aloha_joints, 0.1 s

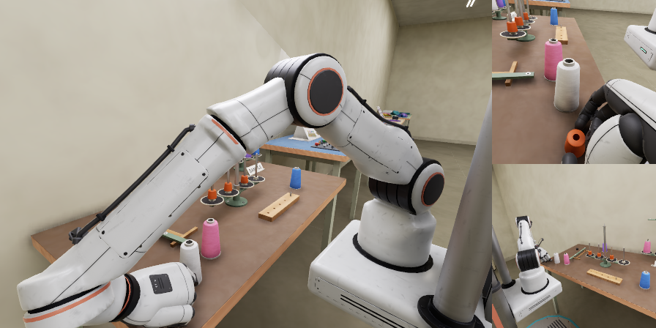R joints -67 53 79 -61 104 161, 417 419 7, 47 -13 -87, -26 -97 0, 25, tips 24 34 155, 24 99 157, 9 62 105, -14 57 94, -31 56 84. Torso joints 438. Base. Camera -11 640 458, 62 -73 -27, -76 -65 3
[-1.164, 0.920, 1.385, -1.068, 1.821, 2.809, 0.18, 0.024, 0.034, 0.155, 0.024, 0.099, 0.157, 0.009, 0.062, 0.105, -0.014, 0.057, 0.094, -0.031, 0.056, 0.084, 0.438, 0.000, 0.000, 0.000]

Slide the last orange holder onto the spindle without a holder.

[-1.164, 0.919, 1.387, -1.066, 1.819, 2.810, 0.17, 0.024, 0.037, 0.155, 0.024, 0.096, 0.157, 0.009, 0.062, 0.105, -0.014, 0.057, 0.093, -0.030, 0.056, 0.084, 0.438, 0.000, 0.000, 0.000]
